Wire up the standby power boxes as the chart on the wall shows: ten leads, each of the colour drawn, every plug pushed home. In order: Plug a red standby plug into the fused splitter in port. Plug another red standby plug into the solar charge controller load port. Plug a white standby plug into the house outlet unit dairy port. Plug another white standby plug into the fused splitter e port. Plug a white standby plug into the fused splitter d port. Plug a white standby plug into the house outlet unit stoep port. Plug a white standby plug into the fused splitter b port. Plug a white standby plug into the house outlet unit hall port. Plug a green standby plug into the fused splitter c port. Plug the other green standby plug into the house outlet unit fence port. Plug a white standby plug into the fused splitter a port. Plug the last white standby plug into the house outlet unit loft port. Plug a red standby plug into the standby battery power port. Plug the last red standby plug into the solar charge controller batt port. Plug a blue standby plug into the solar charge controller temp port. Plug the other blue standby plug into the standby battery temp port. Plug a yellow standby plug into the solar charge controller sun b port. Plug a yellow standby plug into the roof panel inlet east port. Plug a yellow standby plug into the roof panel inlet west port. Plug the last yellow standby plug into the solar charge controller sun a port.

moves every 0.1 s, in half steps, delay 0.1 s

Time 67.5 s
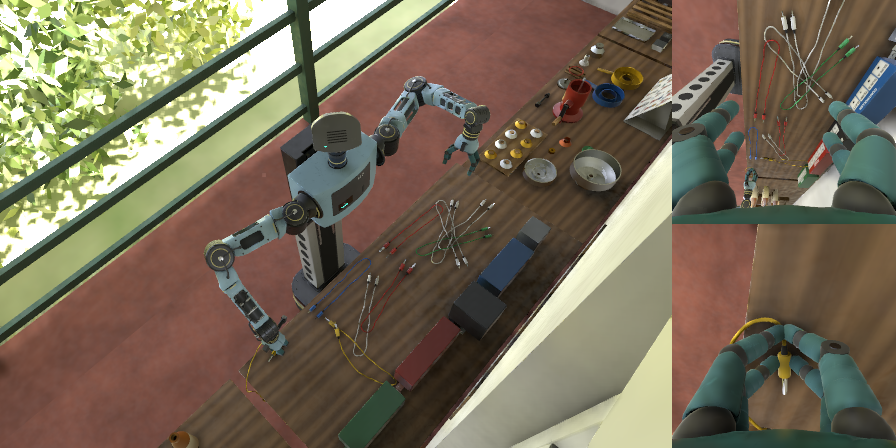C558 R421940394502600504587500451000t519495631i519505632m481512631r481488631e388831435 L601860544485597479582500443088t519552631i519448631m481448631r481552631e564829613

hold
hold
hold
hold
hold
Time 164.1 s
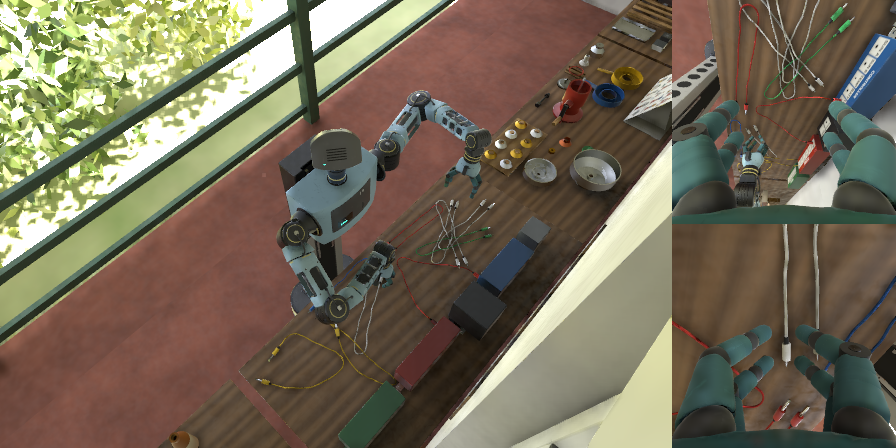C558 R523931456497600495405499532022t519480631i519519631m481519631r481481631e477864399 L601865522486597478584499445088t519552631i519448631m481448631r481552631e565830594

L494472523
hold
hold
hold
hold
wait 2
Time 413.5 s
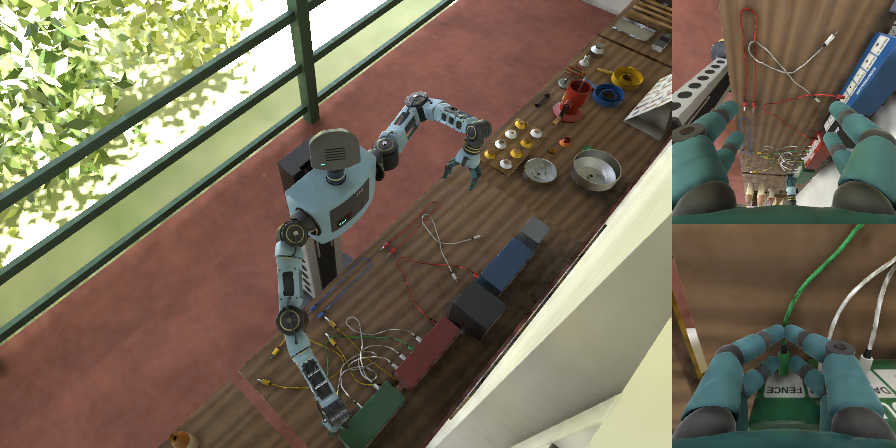C558 R477932324495600504569500572000t519492630i519507630m481512631r481488630e446855387 L600860526485596478582500443088t519552631i519448631m481448631r481552631e564832595

R493506507t500497501
R493502507496500493500m500501500r500499500
Rt500501500
R499500503
hold
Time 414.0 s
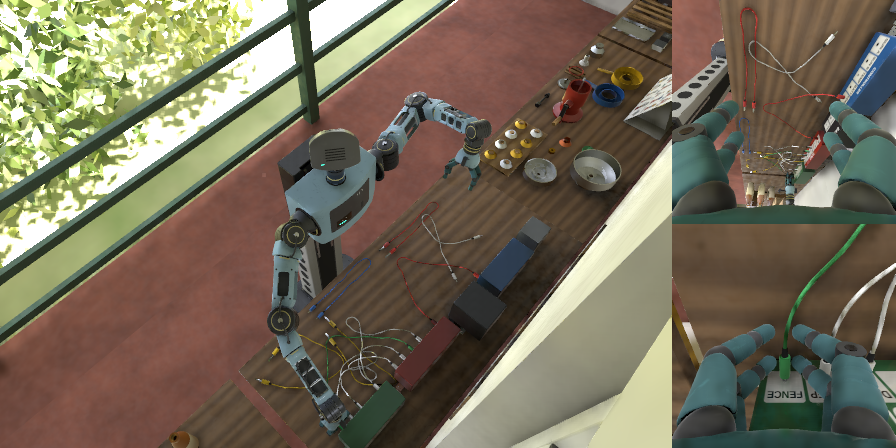C558 R477933325500600500570500572016t519484632i519516631m481516631r481484631e439856388 L599859526485596478582500443088t519552631i519448631m481448631r481552631e564832595

hold
hold
hold
Rt500505500i500495500m500495500r500504500
hold
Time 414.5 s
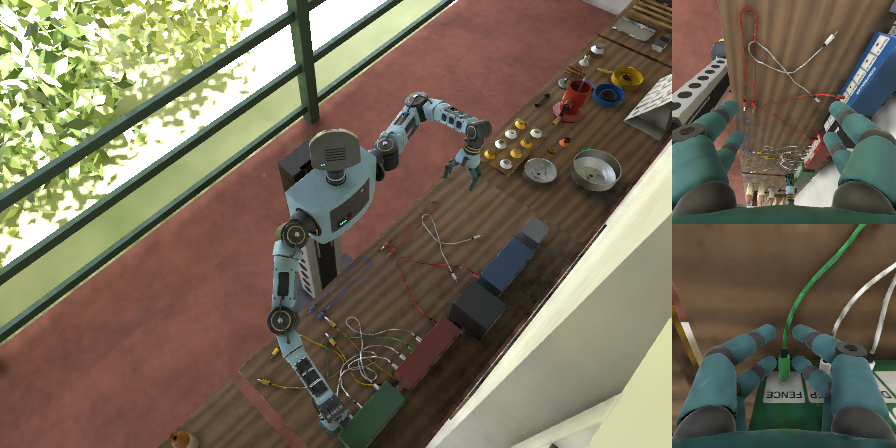C558 R477933325500600500569500572015t519484631i519516631m481516631r481484631e439856388 L600860526485596478582500443088t519552631i519448631m481448631r481552631e564832595

Rt500505500i500494500r500504500
Rt500505500i500494500m500501500r500504500
Rt500505500i500494500m500501500r500499500
Rt500505500i500494500r500499500
Rt500506500i500493500
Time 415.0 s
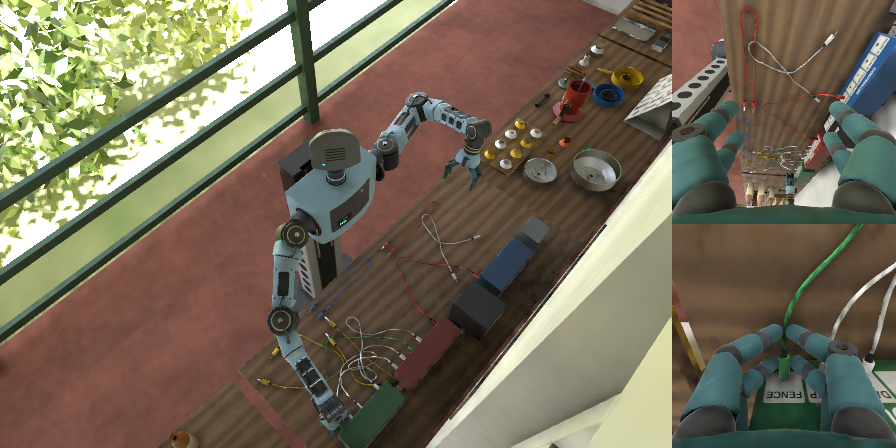C558 R477933325500600500569500572002t519492631i519509632m481514631r481487631e439856388 L600860526485596478582500443088t519552631i519448631m481448631r481552631e564832595

Rt500507499i500494499
Rt500508496i500489495m500492497r500508497
Rt500517491i500475486m500478490r500522490
Rt500525485i500464476m500468482r500532482
Rt500527483i500462473m500467479r500533479
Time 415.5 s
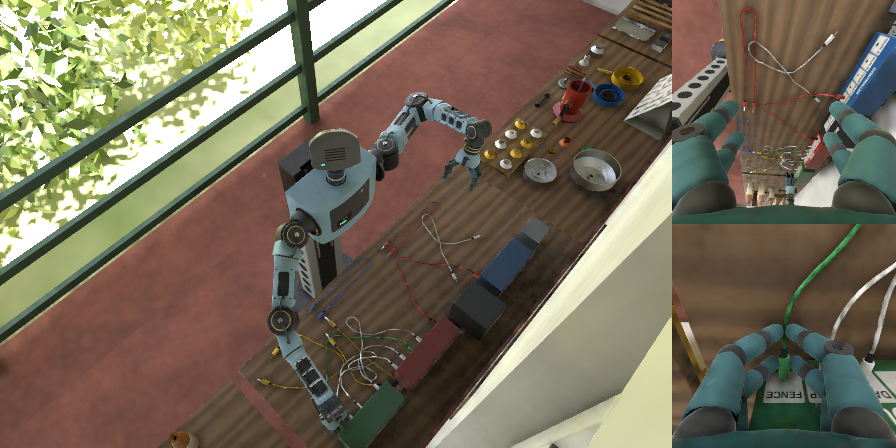C558 R477933325500600500569500572000t519492633i519509633m481512631r481488630e439856388 L600860526485596478582500443088t519552631i519448631m481448631r481552631e564832595

hold
Rt500526484r500532480
Ri500463474
hold
hold
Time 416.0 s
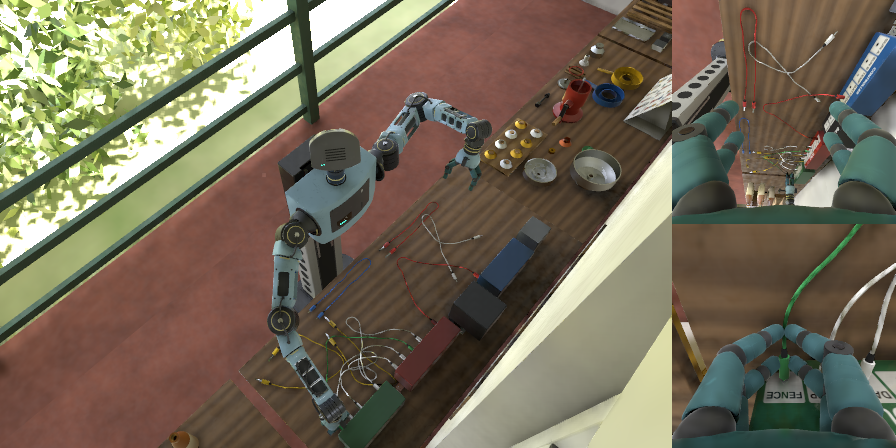C558 R477933325500600500569500572000t519493632i519508633m481511630r481489630e439856388 L600860526485596478582500443088t519552631i519448631m481448631r481552631e564832595

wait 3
R503498498
R507498496
R511498491
R514498488499500498500
R515498487
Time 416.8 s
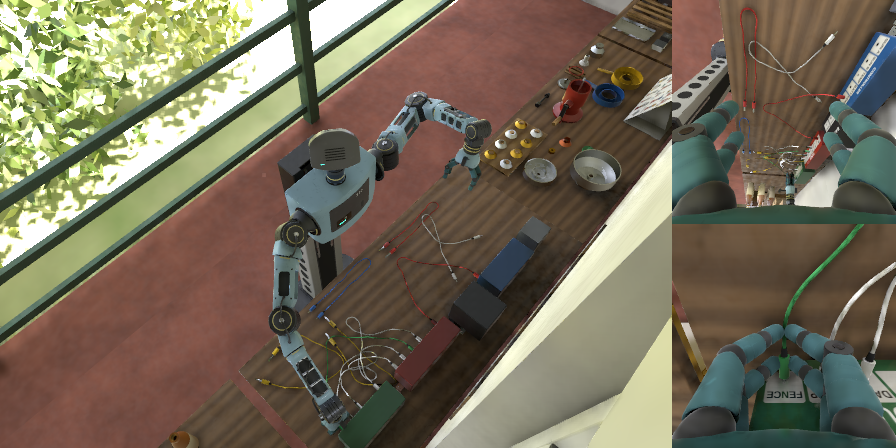C558 R477933325500600500570500572000t519493632i519508633m481511631r481489630e441856388 L599859526485596478582500443088t519552631i519448631m481448631r481552631e564832595

R515498487
hold
R511500491
hold
hold
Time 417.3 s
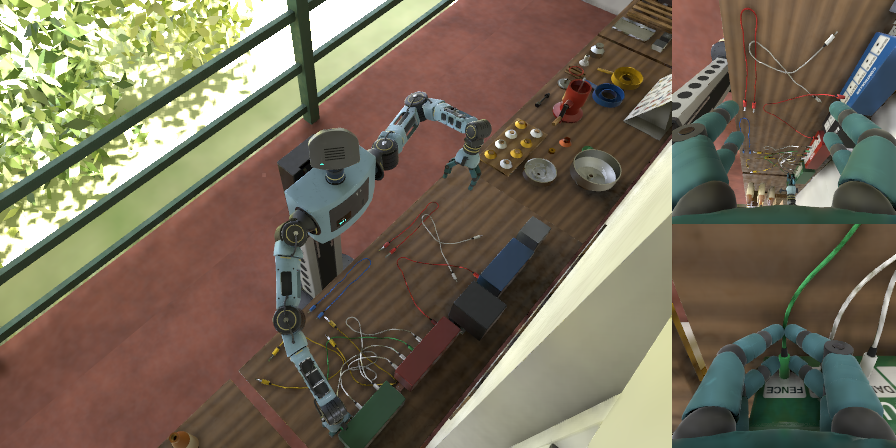C558 R478933323500600500570500572000t519493632i519508633m481511631r481489630e444856388 L599859526485596478582500443088t519552631i519448631m481448631r481552631e564832595

hold
hold
R503500498t500521487i500468479m500472484r500527484 L509520492500496500500t500487500i500512500m500511500r500488500
R499500503t500496498i500495496m500497498r500502498 L516542484502488499500
Rt500471501i500531500m500529502r500470502 L524570479504466499500t500488500i500512500m500511500r500488500
R499496503t500459500i500544499m500540501r500459501 L528584477508442497500t500488500i500512500m500511500r500488500
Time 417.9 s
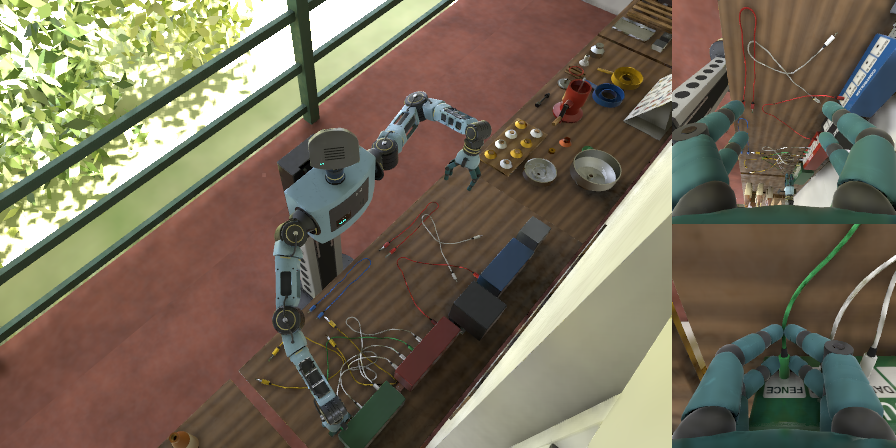C558 R478933324500600500570500572000t519492632i519508632m481511631r481489630e443856388 L600861526485596478583500444076t519545631i519453631m481453631r481547631e564832595

R495486503t500463498i500544498m500539499r500461499 L528590477511418495500t500488500i500512500m500511500r500488500
R491470508t500480498i500524498r500479498 L523586480511404495500t500488500i500512500m500511500r500488500
R484452523t500493499m500524497r500492499 L521582481512396497500t500488500i500512500m500512500r500488500e517498489
R471434539i500506499m500523497r500499500 L524582482513394498500t500495500i500512500m500512500r500488500e526502485
R454422565499490498500i500503499m500522496 L527582482513392501500t500495500i500505500m500506500r500494500
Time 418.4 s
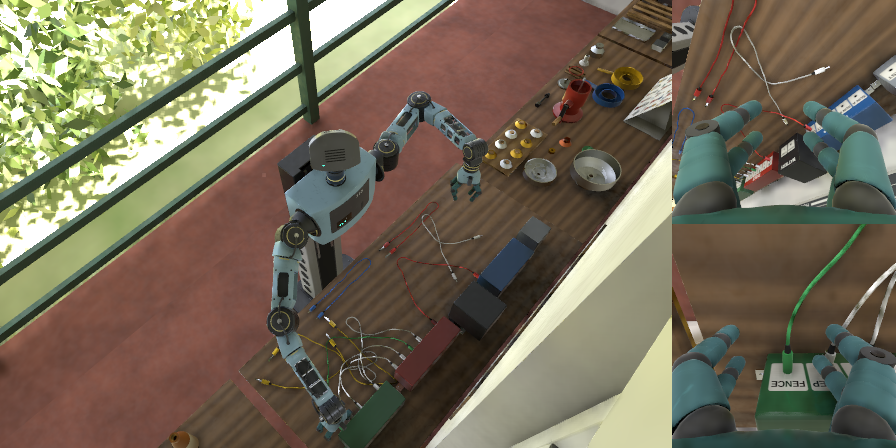C558 R477930324500600499570500572086t519448631i519550632m481542632r481448631e438855387 L606879520498598481600501495036t519525631i519472631m481470632r481528631e565831594

R443414584498478497500i500500499m500503500 L527580479513392501500i500505500m500506500r500495500
R445404597497456492500i500499500m500495501 L525580476512392504500t500496499i500505498m500505498r500495498
R453394602496434491500m500492502 L525578476511392505500t500492498i500513496m500513496r500487496
R463386602497418488500m500495501 L526580478510392508500t500500501i500501500m500502500r500499500
R467382602497408485500 L529580478508392509500t500502501r500503501
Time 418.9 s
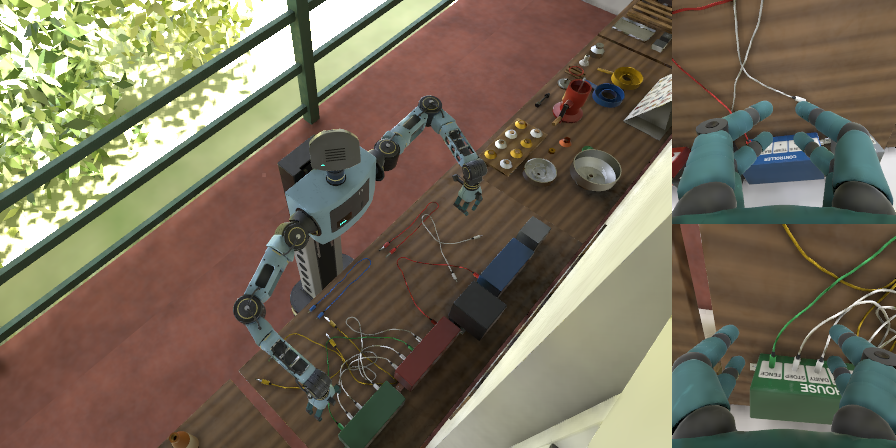C558 R468912339504600496554501584088t519448631i519552631m481555631r481448631e411842393 L612896516505600493576501565018t519517630i519483630m481482630r481517630e574832588

R470380602499404484500 L529582478507392510500i500495502
R469380601500402483500e428420572 L529582478505392511500i500497501r500503501
R469380598505402482500 L528590477503392512500
R469382598508404483500 L530596477501396512500m500499500
R469382598509410484500 L530598477498416508500
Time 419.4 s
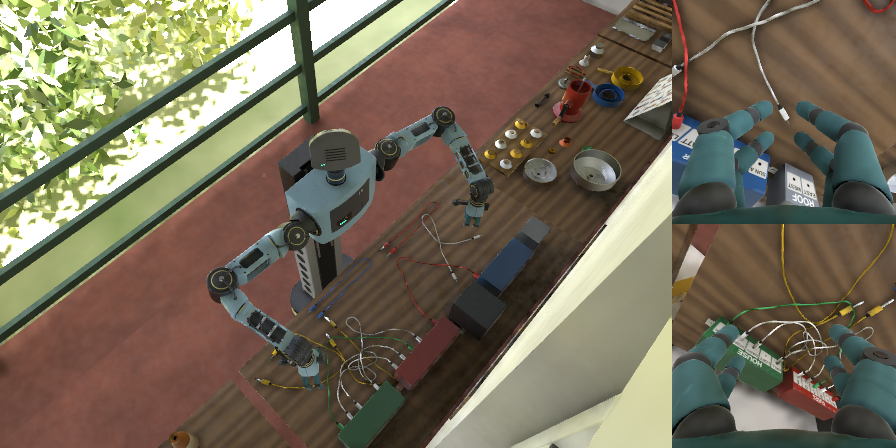C558 R462888358516599500492502600088t519448631i519552631m481552631r481448631e394824407 L617913511499600500511500599022t519519631i519481631m481481631r481519631e584836576

R472384594509420484500 L527590479499442506500
R473396586508440490500 L520574484498468501500e521520457
R477412573507462493500 L514554488
R482434556505480497500 L508530494
R486454541
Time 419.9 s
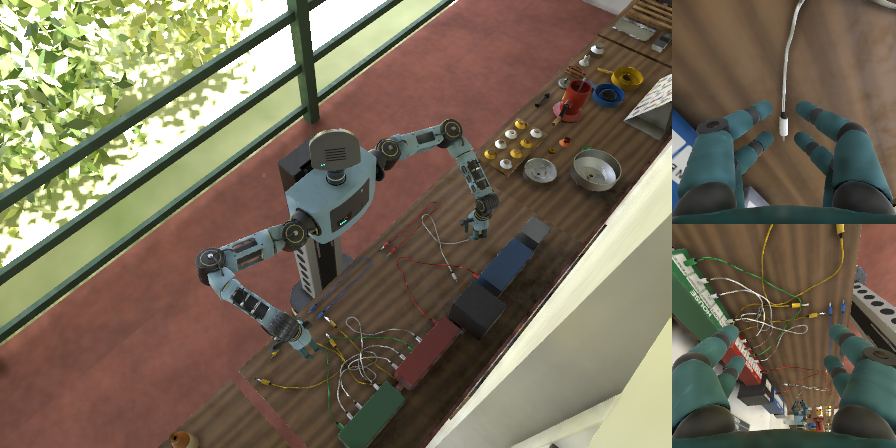C558 R457866376522597513445501584088t519448631i519552631m481552631r481448631e387818419 L622930507494600499472500596022t519519631i519481631m481481631r481519631e589841566

R492474524 L500504500
hold
hold
hold
hold
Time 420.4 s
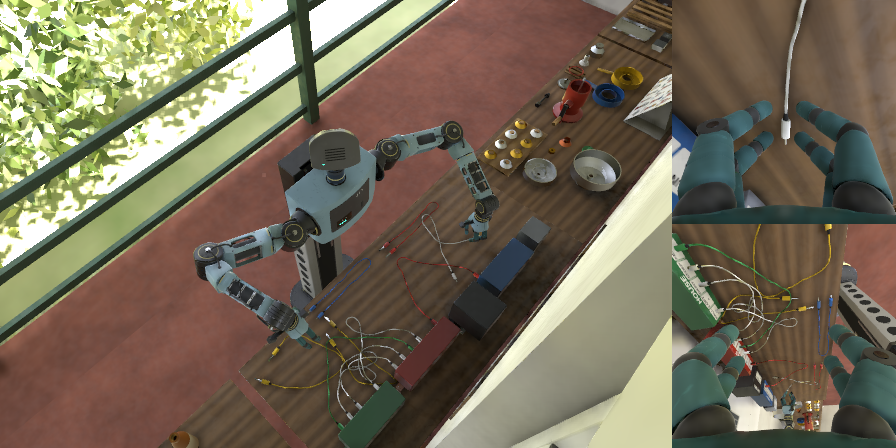C558 R456860381522596515442500582088t519448631i519552631m481552631r481448631e386817422 L623932507495600498471500596022t519519631i519481631m481481631r481519631e590841565

hold
hold
L501498502
hold
R498498501
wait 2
L501508504
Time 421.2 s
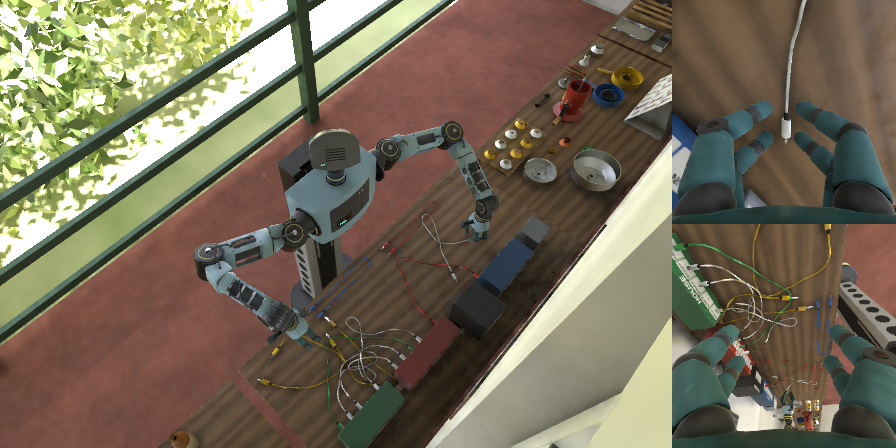C558 R456860381522596515442500582088t519448631i519552631m481552631r481448631e386817422 L623932507495600498471500596022t519519631i519481631m481481631r481519631e590841565

L500518507
L500528507
L499534506
L498534504
L499528503
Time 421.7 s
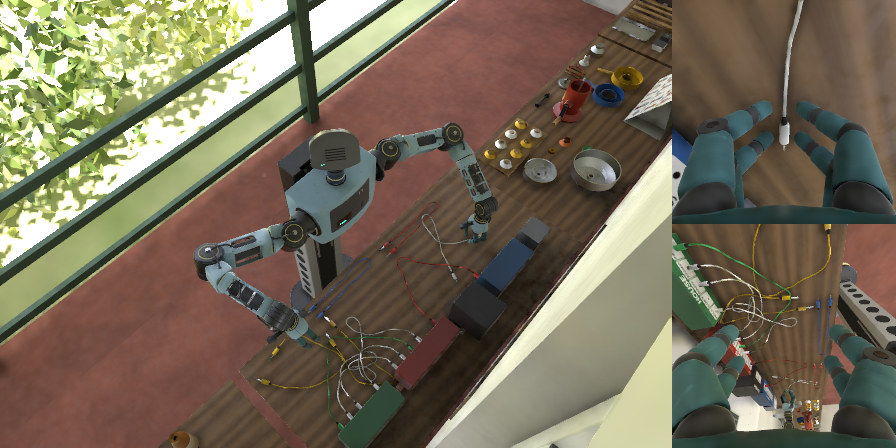C558 R456860381522596515442500582088t519448631i519552631m481552631r481448631e386817422 L623937508495600498471500596022t519519631i519481631m481481631r481519631e590842564

L499520503
L498514501500500500500
hold
hold
hold
Lt500495500i500505500m500505500r500495500
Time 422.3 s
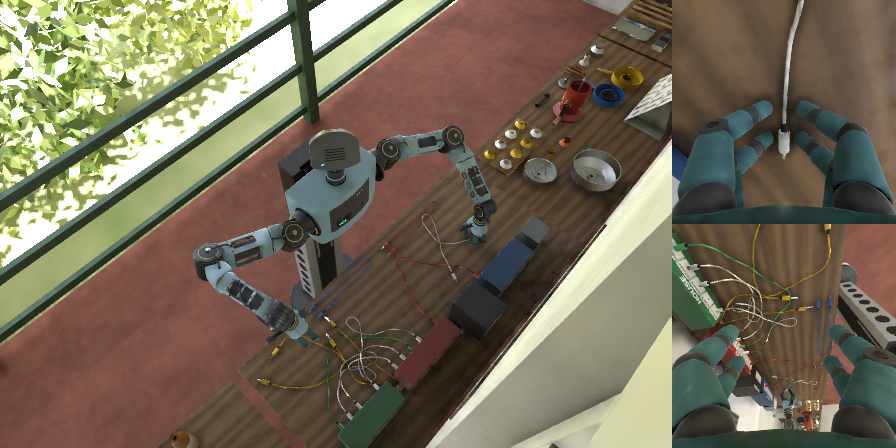C558 R455860381522596515442500582088t519448631i519552631m481552631r481448631e386817422 L624940508495600498471500596022t519519631i519481631m481481631r481519631e591844563

hold
Lt500495500i500505500
Lt500495500i500505500m500505500r500495500
Lt500495500i500505500m500505500r500495500
L499502503t500495500i500505500m500505500r500495500
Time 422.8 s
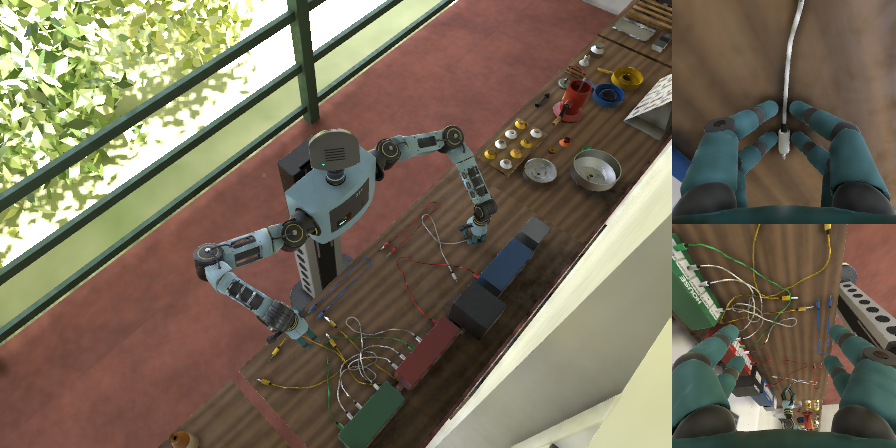C558 R456860381522596516442500582088t519448631i519552631m481552631r481448631e386817421 L623940508495600499471500596009t519512631i519487631m481486631r481515631e591844563

Lt500495500i500505500m500505500r500495500
Lt500495500i500505500m500501500r500499500
Lt500495500i500505500m500500499
Lt500494500i500505500
Lt500494500i500506500
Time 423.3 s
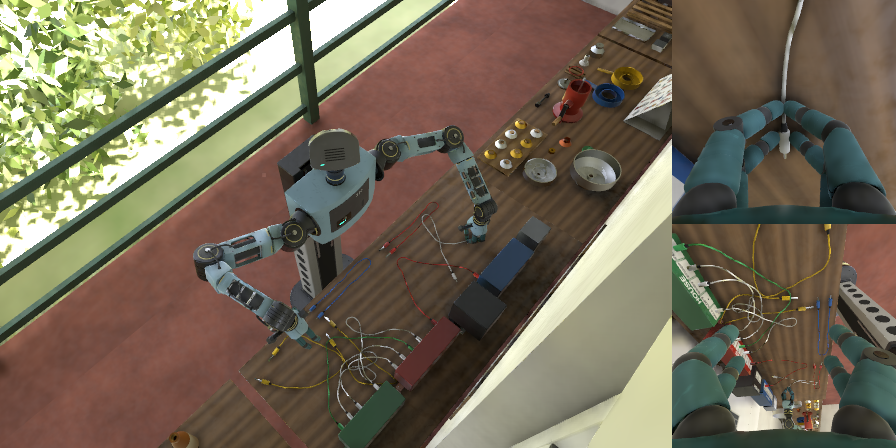C558 R455860381522596516442500582088t519448631i519552631m481552631r481448631e386817421 L624940508495600499471500596000t519506632i519492632m481488631r481513631e591844563

Lt500494499i500508499
Lt500490495i500513494m500510497r500489496
Lt500483490i500523486m500521491r500479490
Lt500478486i500531479m500528485r500472484
Lt500479487i500531480r500473485
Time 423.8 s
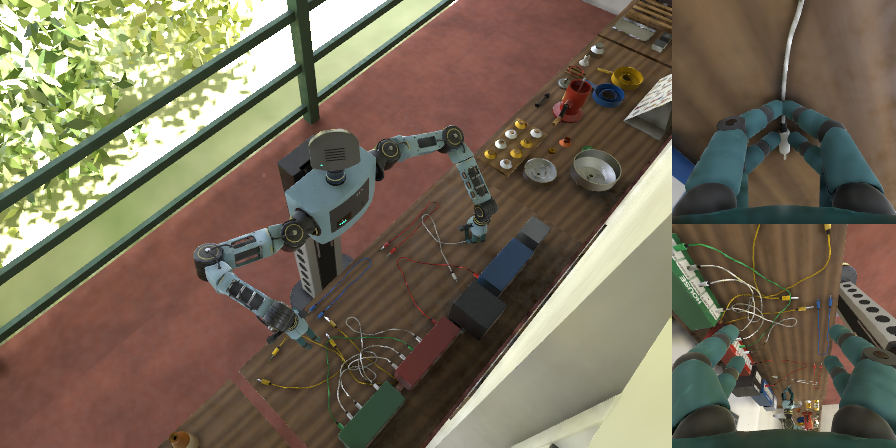C558 R456860381522596516442500582088t519448631i519552631m481552631r481448631e386817421 L624940508495600498471500596000t519504632i519493633m481490630r481511631e591844563

Lt500480488i500530481
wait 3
L500484500
L498464497
L489432488500504500500
L474408476500512500500
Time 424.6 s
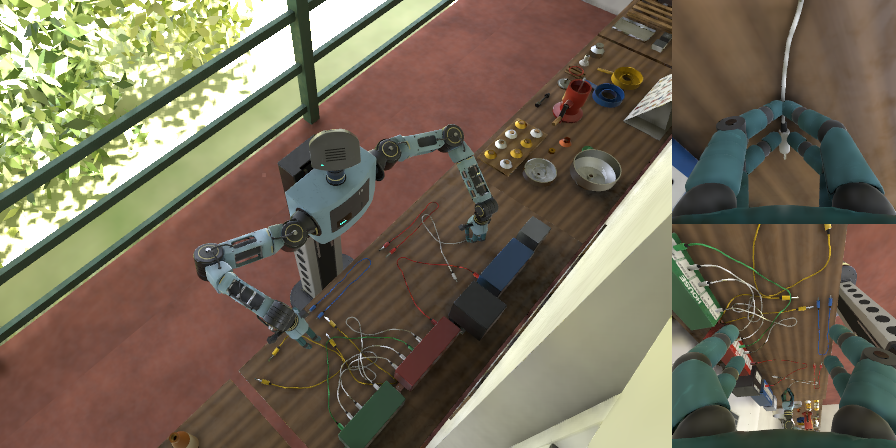C558 R456860381522596516442500582088t519448631i519552631m481552631r481448631e386817422 L624937507495600498471500596000t519503632i519493632m481490630r481511630e590843563

L449392457502540499500
L424384438501568497500
L405382424502592496500
R498500501 L398384419499606496500
L395386419499610496500e517480467
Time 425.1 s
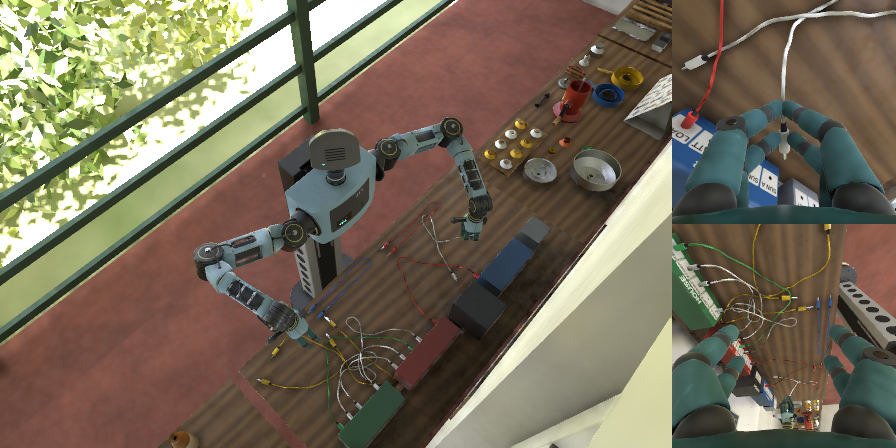C558 R456860381522596515442500582088t519448631i519552631m481552631r481448631e386817422 L611915496497600500509500600000t519503632i519493632m481490630r481511630e590839566

L394390422499608496500e521474457
L395392423498588494500
L399396425496566493500
L403398428492540491500
L409398433488520486500
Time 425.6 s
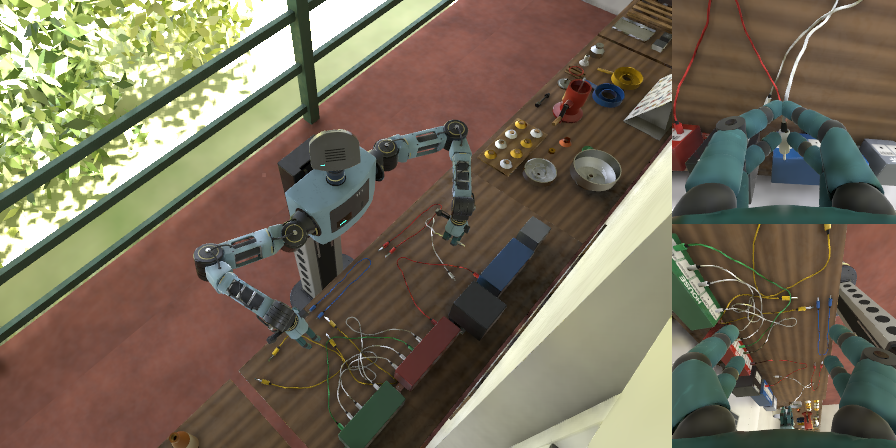C558 R456860381522596515442500582088t519448631i519552631m481552631r481448631e386817422 L591893480502600499565499576000t519503632i519493632m481490630r481511630e593834558

L424392445484508484500
L443384459481504482500
L469376475476502478500
L488372489472500473500
L503370498470500470500
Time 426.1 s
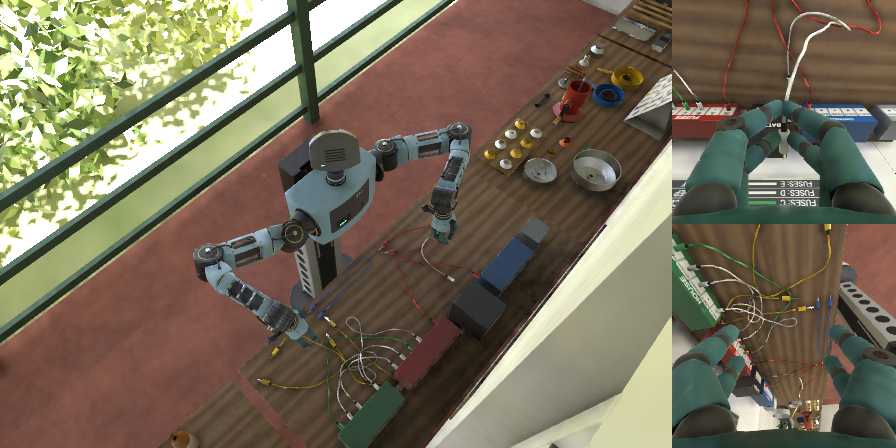C558 R455860381522596516442500582088t519448631i519552631m481552631r481448631e386817422 L579870470515598486570499572000t519503632i519493632m481490630r481511630e596828549

L509370503467500469500e488458529
L512372504466500467500
L513372505465500466500
L513372505467500465500
L512372507467500465500
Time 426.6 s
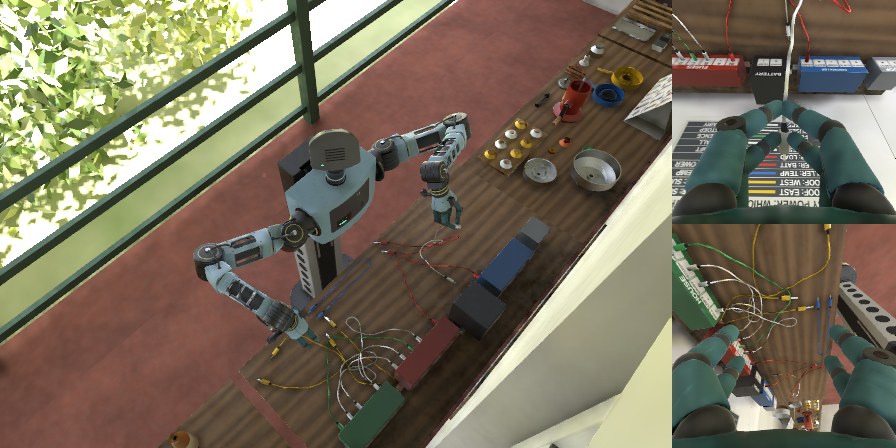C558 R455860381522596516442500582088t519448631i519552631m481552631r481448631e386817422 L581844469536586464570500572000t519503632i519493632m481490630r481511630e593820554

L508372512468500466500
L503372515469500468500
L499372520469500468500
L494374523469500468500e484470516
L492374527469500468500e483472518
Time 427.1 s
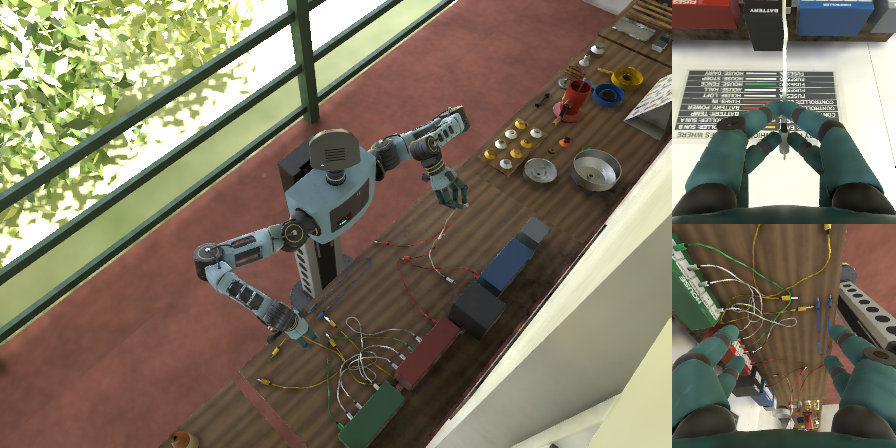C558 R456860381522596516442500582088t519448631i519552631m481552631r481448631e386817422 L583820471552568449570500571000t519503632i519493632m481490630r481511630e591815558

L490374531470500470500e485474517
L489374534471498471500e488476515
L490376538471498471500
L489378541471500471500
L488380547470500470500
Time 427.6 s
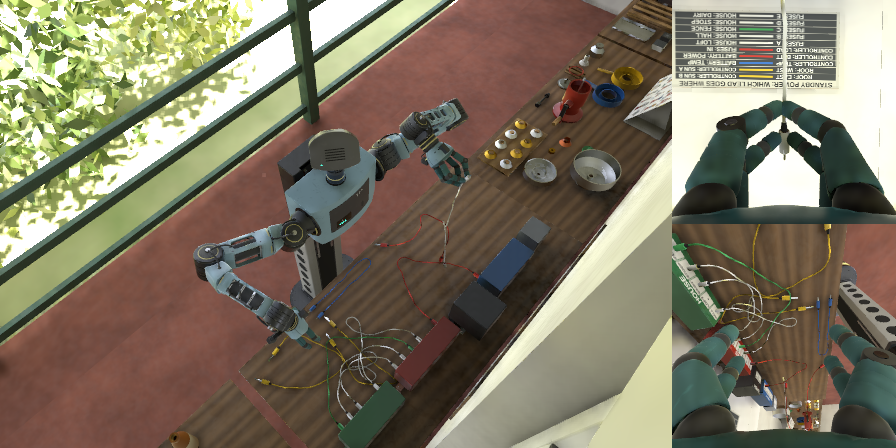C558 R456860381522596516442500582088t519448631i519552631m481552631r481448631e386817421 L581791477565541436570500572000t519503632i519493632m481490630r481511630e588809561

L487380549469500468500
L489380551467500465500
L489380551464500464500
L489382551463500462500e487498523
L490392546465500466500e488500522
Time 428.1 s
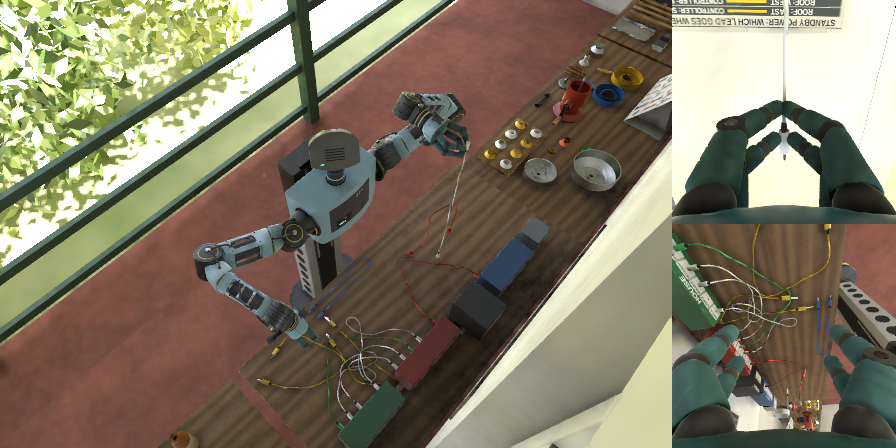C558 R456860381522596516442500582088t519448631i519552631m481552631r481448631e386817422 L579766486571510430570500571000t519503632i519493632m481490630r481511630e586807564

L491406540470498470500
L492428532477500477500
L495448525486500486500
L497468514492500491500
L498484508
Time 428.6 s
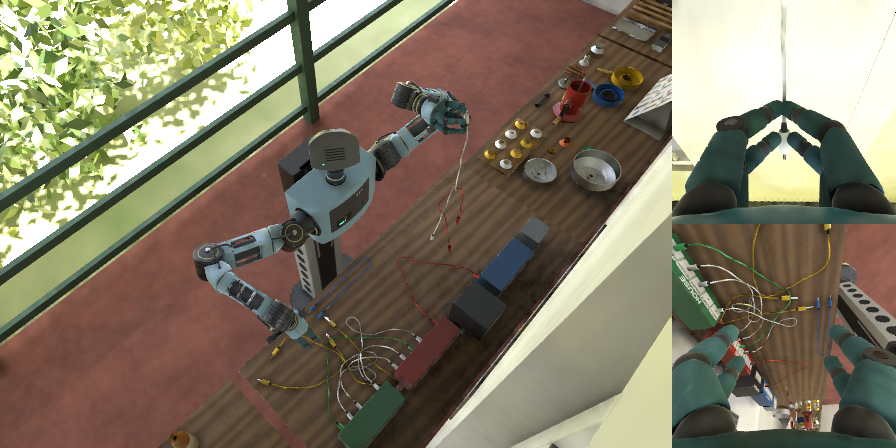C558 R455860381522596515442500582088t519448631i519552631m481552631r481448631e386817422 L578749493571487431570501571000t519503631i519493632m481490630r481511630e584807567

hold
hold
hold
hold
hold
